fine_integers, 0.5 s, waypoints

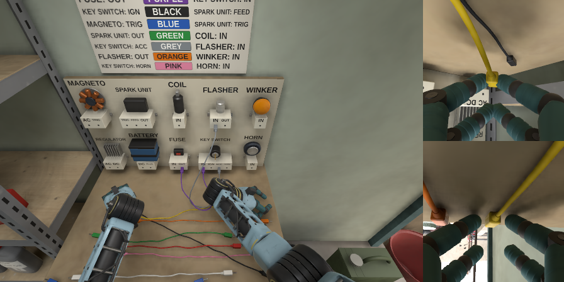R 539 -183 848, 19 -76 -62, 97 25 0, 23, tips 19 -20 131, 19 19 131, -19 19 131, -19 -19 131. L 540 325 900, 60 50 -62, -64 77 0, 6, tips 18 10 130, 19 -12 131, -19 -5 132, -19 5 132. Base. Head 0 41. Camera 138 1 1500, 75 0 -66, 0 -100 0
53903,-18314,84778,14313,18444,-7007,2281,1911,-1967,13052,1857,1933,13099,-1857,1948,13086,-1857,-1902,13093,53994,32485,90000,-7718,21316,3714,565,1813,960,13015,1857,-1224,13097,-1857,-490,13177,-1857,479,13186,0,0,0,9,7138

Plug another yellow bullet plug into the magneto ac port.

54020,-18244,84696,14310,18450,-7004,0,1847,-1302,13053,1857,1000,13108,-1857,1172,13085,-1857,-950,13093,53972,32484,90013,-7720,21315,3710,12,1818,-862,12112,1857,1639,11443,-1857,2396,11216,-1857,-2410,11225,9,2,0,26,7126
